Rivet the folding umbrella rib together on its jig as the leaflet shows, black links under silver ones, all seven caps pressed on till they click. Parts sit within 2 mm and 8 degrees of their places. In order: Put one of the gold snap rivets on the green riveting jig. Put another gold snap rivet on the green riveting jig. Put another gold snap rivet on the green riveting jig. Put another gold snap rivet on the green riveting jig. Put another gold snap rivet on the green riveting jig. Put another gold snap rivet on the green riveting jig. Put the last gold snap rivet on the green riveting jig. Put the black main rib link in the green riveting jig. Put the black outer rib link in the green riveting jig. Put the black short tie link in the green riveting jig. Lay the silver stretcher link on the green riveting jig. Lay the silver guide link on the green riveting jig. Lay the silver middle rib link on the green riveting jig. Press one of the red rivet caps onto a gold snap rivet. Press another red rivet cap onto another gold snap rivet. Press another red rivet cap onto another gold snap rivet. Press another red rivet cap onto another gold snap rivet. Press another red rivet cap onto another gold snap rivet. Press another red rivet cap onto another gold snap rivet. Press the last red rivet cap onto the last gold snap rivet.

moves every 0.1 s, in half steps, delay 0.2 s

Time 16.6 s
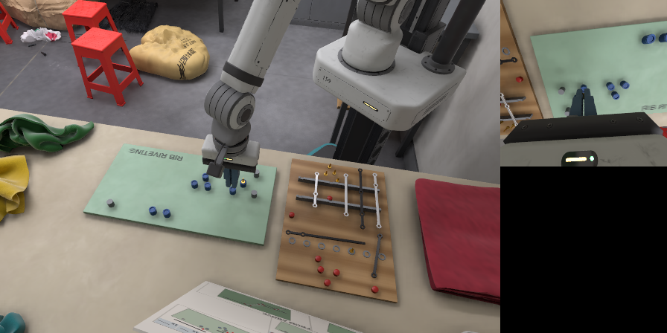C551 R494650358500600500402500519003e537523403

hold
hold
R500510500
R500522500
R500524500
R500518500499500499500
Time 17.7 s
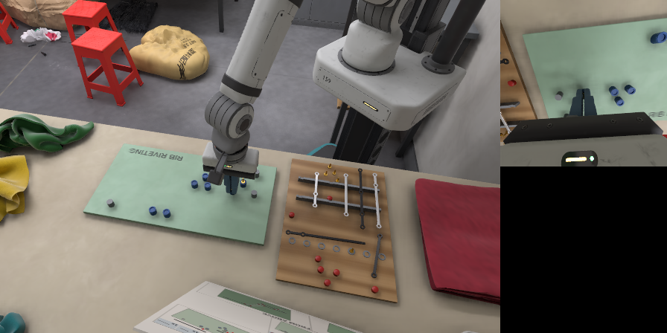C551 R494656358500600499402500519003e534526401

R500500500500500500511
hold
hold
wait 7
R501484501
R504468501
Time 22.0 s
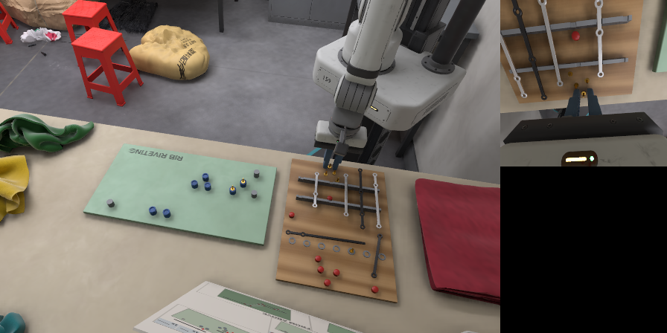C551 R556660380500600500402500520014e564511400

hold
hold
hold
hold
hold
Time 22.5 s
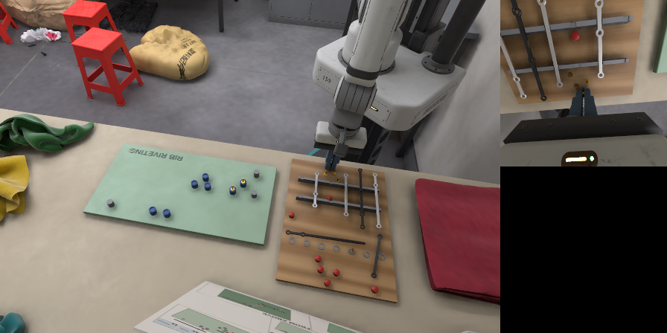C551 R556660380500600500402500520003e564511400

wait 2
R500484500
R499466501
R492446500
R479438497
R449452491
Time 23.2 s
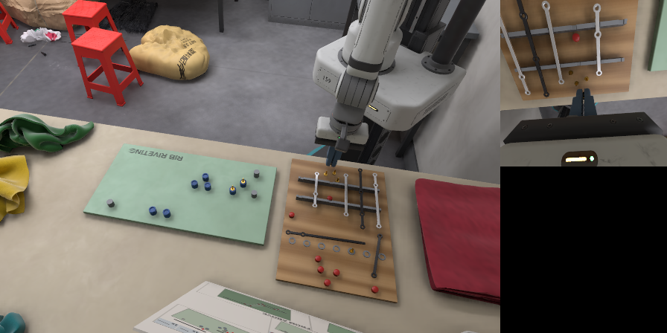C551 R555651380500600499402500519002e566506406

R420472489
R405488485
R403496484501500501500
R405500485
R402500485
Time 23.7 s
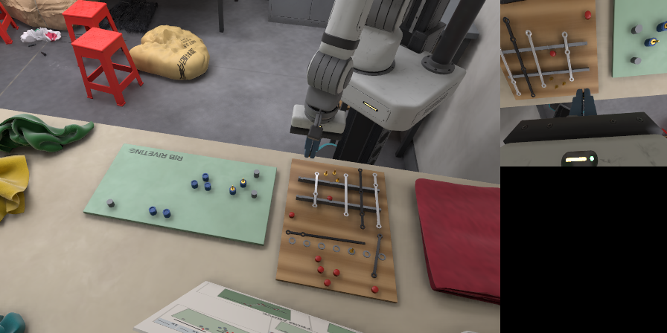C551 R535646377501600500402501520002e558505413

R402500485
R403500487
R405500485
R405500485
R403500484
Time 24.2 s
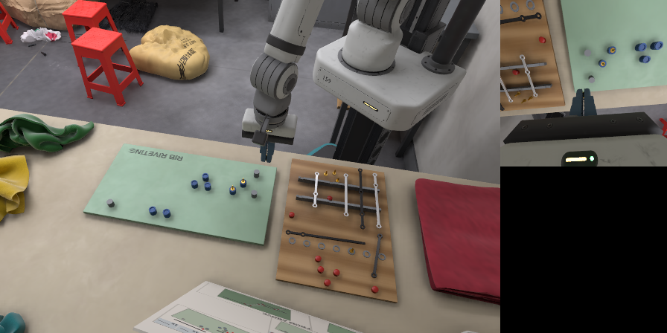C551 R509646373501600500402501519002e545511412

R405500485
R406502487
R413504488
R432514488
R453520492
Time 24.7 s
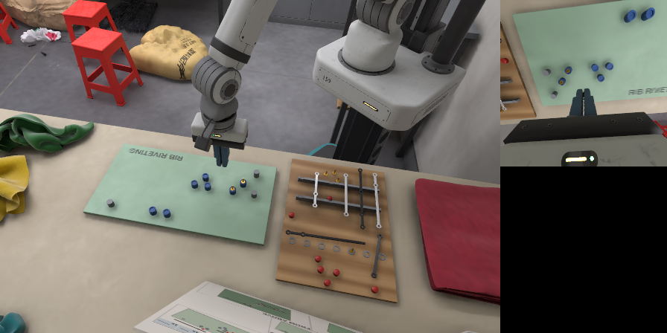C551 R484646369501600500402501519002e532521411

R476518497
R492512500
R500506500
hold
hold
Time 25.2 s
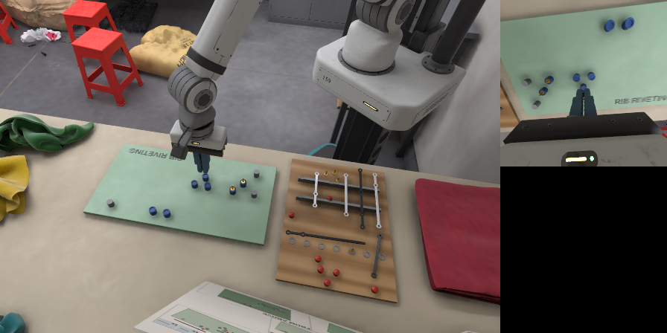C551 R477650368500600500402500519002e528526409

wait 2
R500512500
R500522500
R500524500
R500518500
R500510500
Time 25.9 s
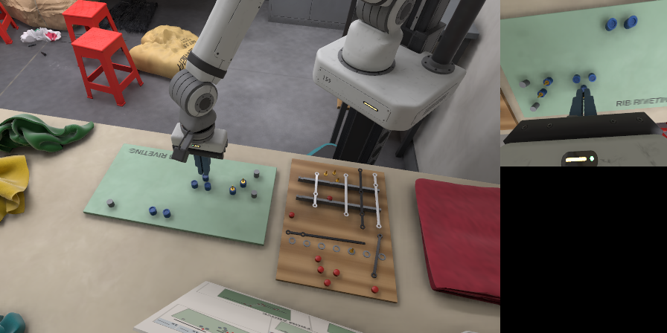C551 R477654368500600500402500519002e526528408

R500508500
hold
hold
hold
R500500500500500500512
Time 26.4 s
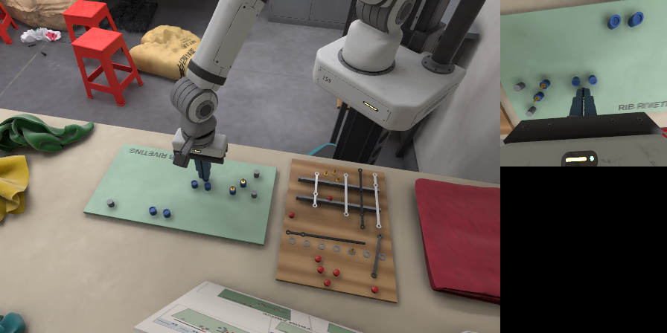C551 R477656368500600500402500519002e526529408

hold
hold
hold
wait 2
R501484501
R504468501
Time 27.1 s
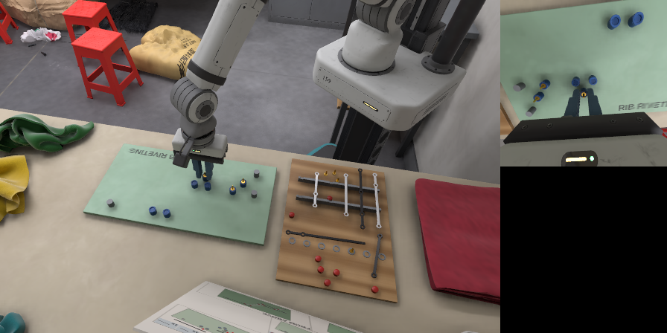C551 R477656368500600500402500519014e526529408

R520454502500498500500
R541452503500496500500
R572466504500494500500
R597486508500492500500
R608496507500490500500
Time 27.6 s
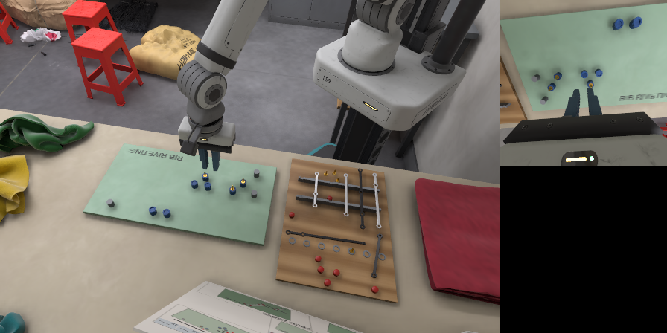C551 R489646369500600500401500516014e534520410

R609498509501490499500
R609500509501490499500
R609500509500490500500
R609500509499490499500
R609498509500490497500
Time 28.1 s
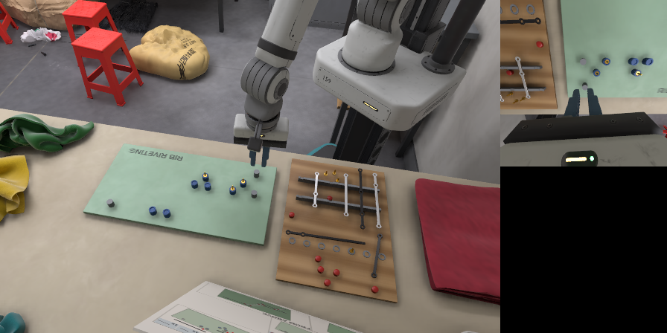C551 R515646371499600500400499508014e549510410

R609500509501490499500
R608502507500490500500
R598508506499490499500
R585518505499490499500
R560530503501492499500
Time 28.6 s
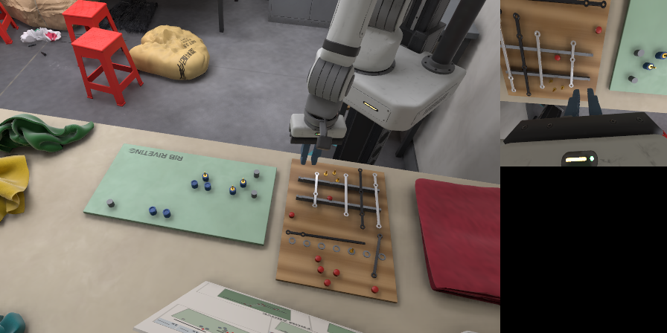C551 R544647373499600500400499498014e563505410

R534538502501494499500
R513530501499496499500
R503516500499496499500
R501506501
hold
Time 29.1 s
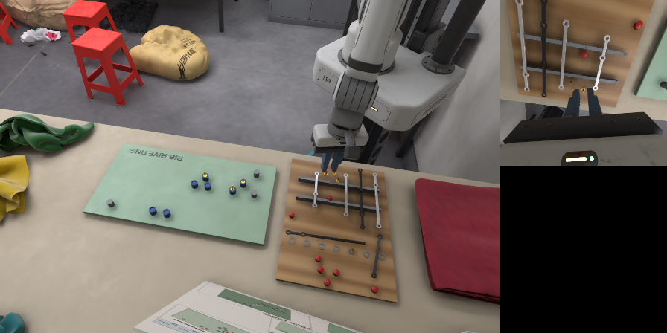C551 R553654373500600500400500493014e565508403

hold
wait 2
R500514500
R500526500
R500526497
R500518497
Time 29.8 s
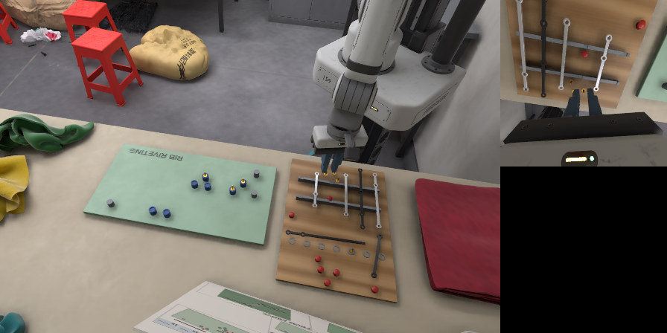C551 R553657373500600500400500492014e564510401

R501512501
hold
R500502500
R500500500500500500486
hold
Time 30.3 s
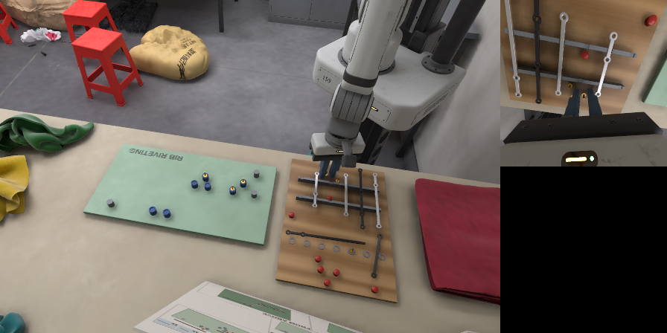C551 R553660373500600500400500492014e563513398

hold
hold
hold
hold
hold
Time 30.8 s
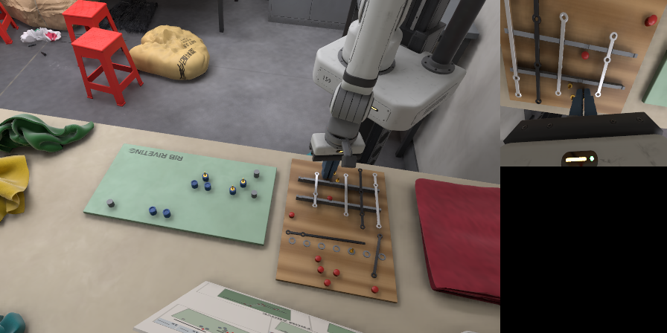C551 R553660373500600500400500492003e563513398

hold
R500484500
R499466501
R492446500
R479438497
R446450491
R413472485
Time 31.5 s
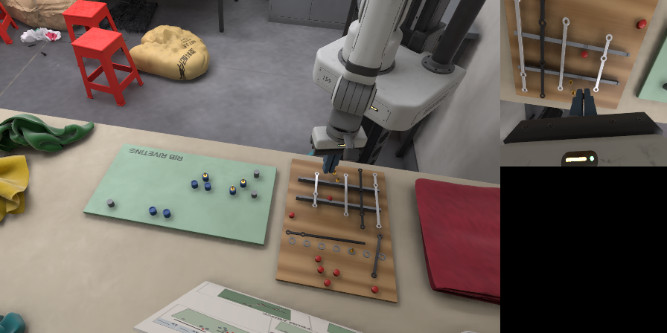C551 R551650373500600500400500492003e566506407

R395490481
R392498481501500501500
R393498483
R393500483
R393500480
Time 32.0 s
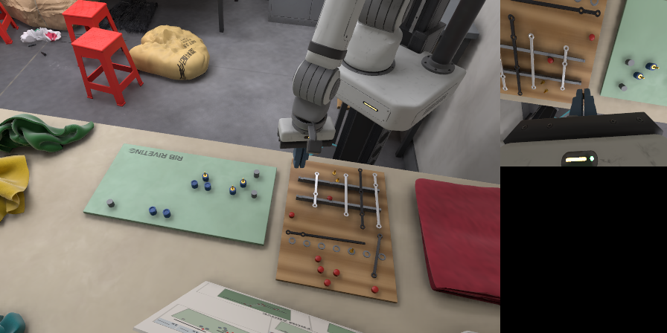C551 R525646368501600500400501492003e553509409

R393500480
R395500481
R396500483
R400502484
R412506486
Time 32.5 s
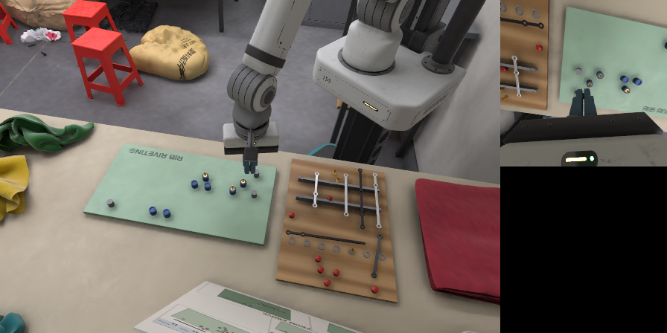C551 R496646363501600500400501492003e538518407

R432514488
R454520490
R477518495
R493512499
R499506501
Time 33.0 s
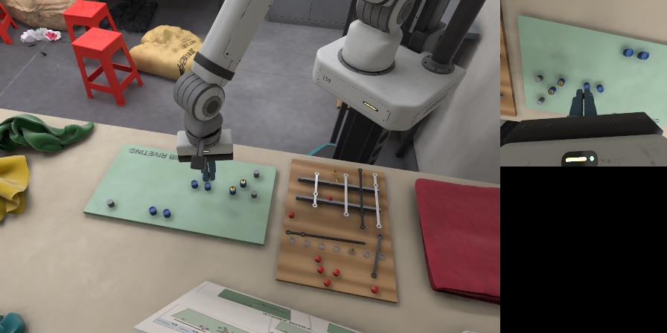C551 R479650360501600500400501492003e529527406

R500502500
hold
hold
hold
R500510500
R500522500
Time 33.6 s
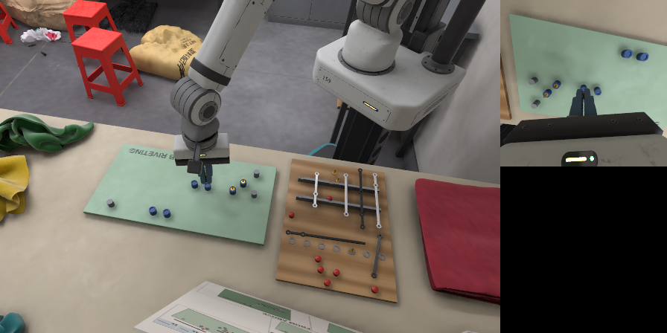C551 R479651360500600500400500492003e529528405

R500524500
R500518500
R501512501
R501508501
hold
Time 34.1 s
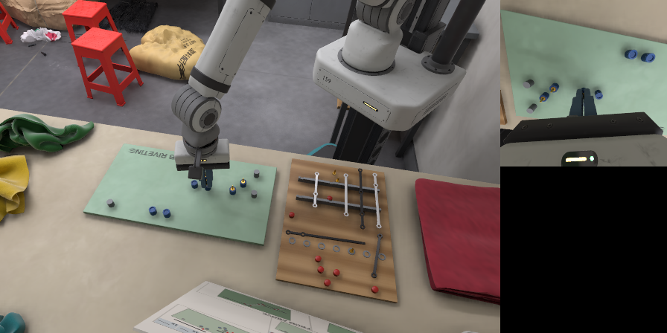C551 R479655360500600500400500492003e527531404

hold
R500500500
hold
hold
R500500500500502500511
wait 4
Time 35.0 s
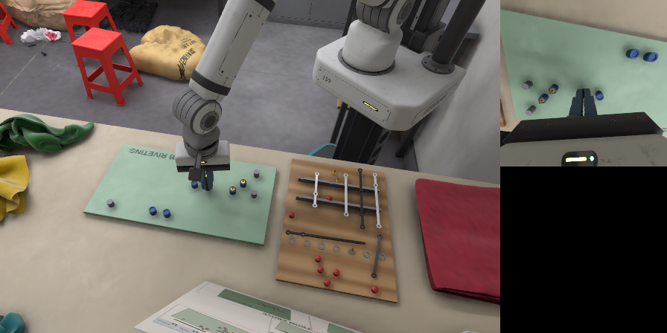C551 R479656360500600500400500493012e527531404

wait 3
R500484500
R503468500
R520454505
R541452508500502500500
R567466510500506500500
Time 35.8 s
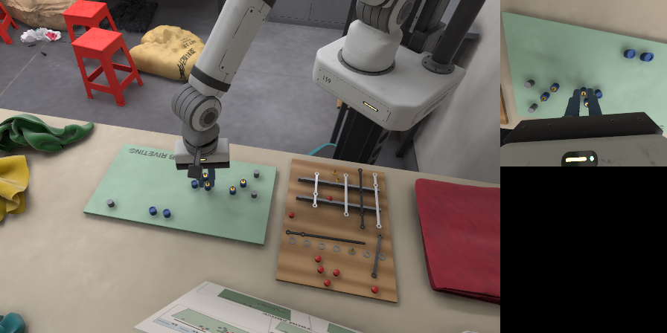C551 R480652361500600500400500493014e530527405

R585486514500508500500
R594496516500508500500
R595498518501508499500
R597498519501508499500
R595500518499508499500
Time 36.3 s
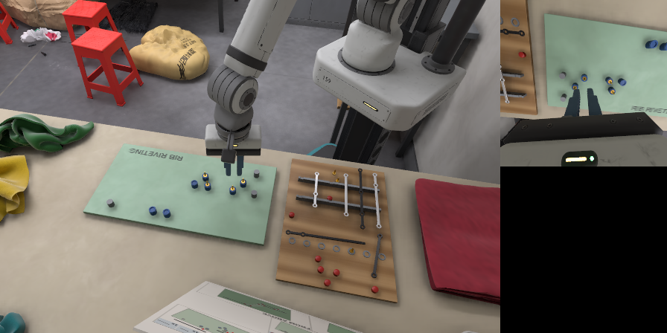C551 R500646364500600500400500499014e542515408

R595500518499508499500
R597500516500508500500
R597500516501508499500
R595500518501508499500
R595500518500508500500
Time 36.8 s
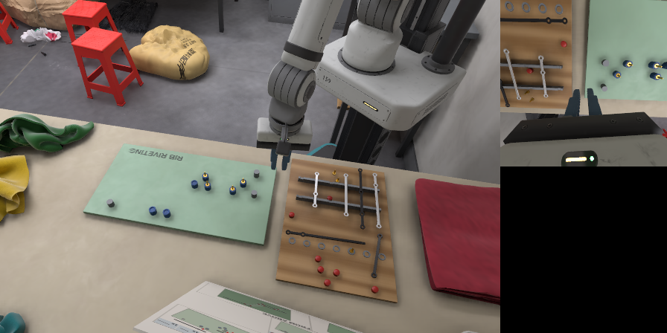C551 R529646369500600500400500508014e556508409

R595500518499508499500
R591508516499508499500
R583518514501508499500
R558532511501508499500
R533538506
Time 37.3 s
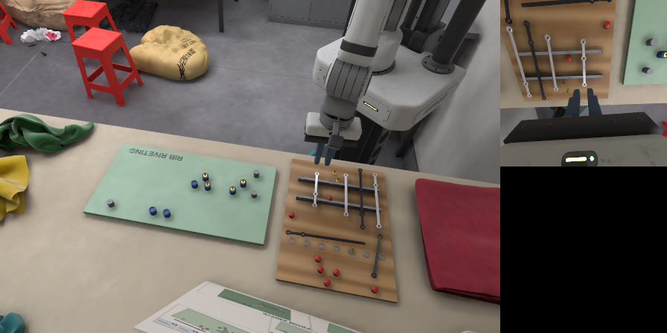C551 R554648373499600500401499515014e568504408

R514530502499504499500
R504516498
R500506500
hold
hold
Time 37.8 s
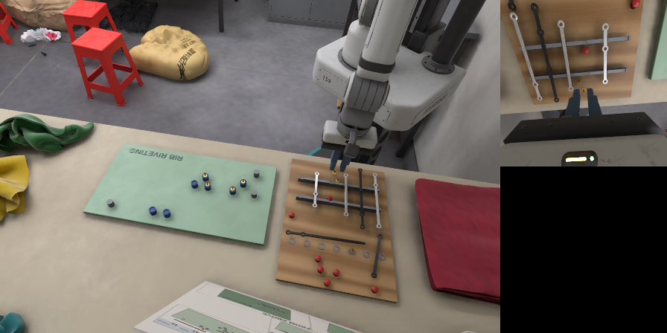C551 R558654374500600500402500519014e568508403

hold
hold
R500514500
R500526500501500499500
R500526500
R500518500
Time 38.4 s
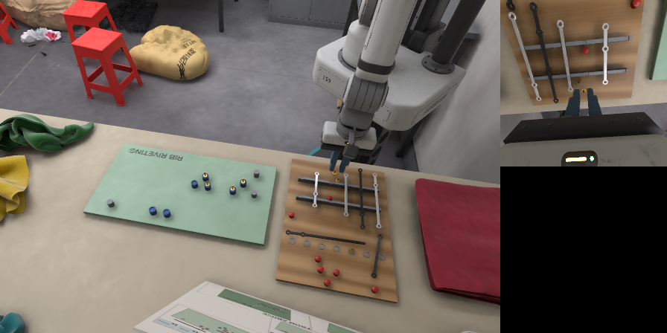C551 R558656374500600500402500518014e567510400

R500510500
R500506500
hold
hold
R500498500500500500486
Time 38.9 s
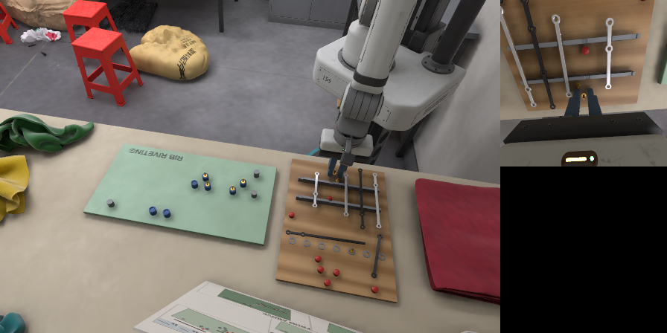C551 R558660374500600500402500519014e566512398

hold
R500500500
hold
hold
hold
